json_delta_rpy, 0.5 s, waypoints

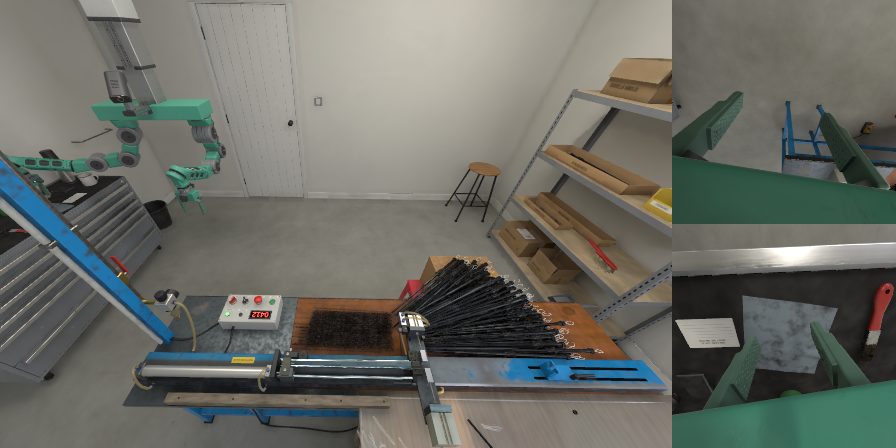R 234 -801 960, 0 0 -100, 99 15 0, 66. L 440 240 974, 0 0 -100, 20 98 0, 104. Base. Camera 1558 1010 1782, -77 5 -64, 5 100 1

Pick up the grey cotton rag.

{"right": {"position": {"x": -16.3, "y": -46.2, "z": -80.4}, "rotation": {"roll": -0.1, "pitch": 0.2, "yaw": -1.1}}, "left": {"position": {"x": 0.2, "y": -0.6, "z": 0.0}}, "base": {"forward": 0.0, "left": -0.1, "turn_left": 0.0}}
